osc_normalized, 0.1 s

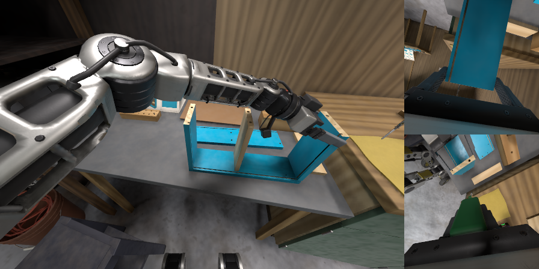R 357 -450 406, 0 0 -100, 91 -42 0, 42. L 397 -334 223, -12 -91 -39, 99 -13 0, 105. Base. Head 0 44. Camera 121 1 462, 72 0 -69, 0 -100 0

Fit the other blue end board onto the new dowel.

[0.000, 0.000, 0.000, 0.000, 0.000, 0.000, 0.43, 0.000, 0.006, -0.028, 0.000, 0.000, 0.000, -0.72, 0.000, 0.000, 0.000, 0.000, 0.000]
